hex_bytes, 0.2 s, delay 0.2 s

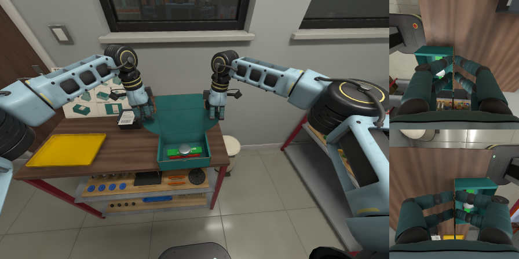R 73 387 443, -10 99 -4, 10 -3 -99, 0, tips 19 -6 107, 19 6 108, -19 7 107, -19 -6 107. L -183 363 416, 11 99 -2, -13 3 99, 0, tips 19 5 130, 19 -7 130, -19 -7 130, -19 5 130. Base. Head -6 46. Camera 1293, 0 72 69, 100 0 0

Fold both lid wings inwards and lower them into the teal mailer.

7F284C7FF855801A36FFF8008008008008008008008008008008008007F67AA8067A67F85CBFFF800800800800800800800800800800800800800800800800800
